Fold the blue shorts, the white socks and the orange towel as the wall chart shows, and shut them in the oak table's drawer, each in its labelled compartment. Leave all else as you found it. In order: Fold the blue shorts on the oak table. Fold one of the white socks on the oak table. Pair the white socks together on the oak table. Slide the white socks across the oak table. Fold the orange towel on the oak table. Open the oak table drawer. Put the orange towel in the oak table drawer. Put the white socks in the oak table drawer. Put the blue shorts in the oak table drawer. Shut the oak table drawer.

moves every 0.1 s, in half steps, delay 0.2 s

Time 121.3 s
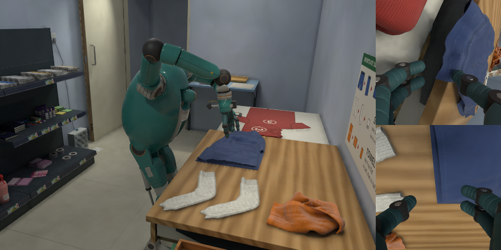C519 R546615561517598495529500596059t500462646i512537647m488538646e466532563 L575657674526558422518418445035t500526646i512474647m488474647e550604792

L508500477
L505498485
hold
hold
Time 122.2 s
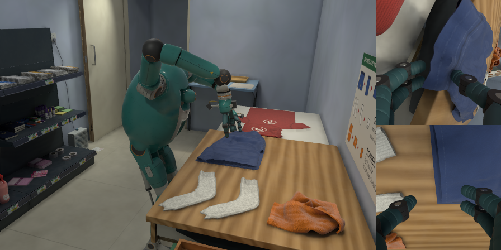C519 R546615561517598495528500596059t500462646i512537647m488538646e466532563 L577657669526558422518418445029t500523646i512477647m488477647e553607787

Lt500494500i500506500m500506500
L501498503t500494500i500506500m500506500
L501498503t500493499i500507499m500506499
Lt500493499i500507499m500506500
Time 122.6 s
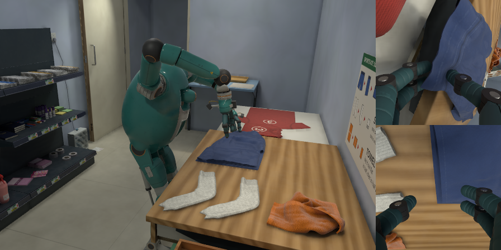C519 R546615561517598495529500596059t500462646i512537647m488538646e466532563 L577656669526557422518418445017t500518646i512484647m488484647e553606788

L500498500t500493499i500506500m500505500
L501498503t500498499i500506500m500505500
Li500506500m500506500
Li500507499m500505500
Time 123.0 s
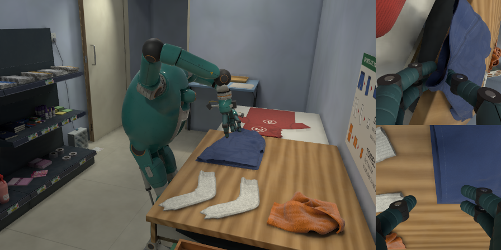C519 R546615561517598495529500596059t500462646i512537647m488538646e466532563 L577655669526557422518418446006t500514646i512490647m488490647e553606788

L500500500i500508499m500506500
Li500507499m500506500
Lt500491497i500507497m500507497
Lt500483493i500512493m500512493
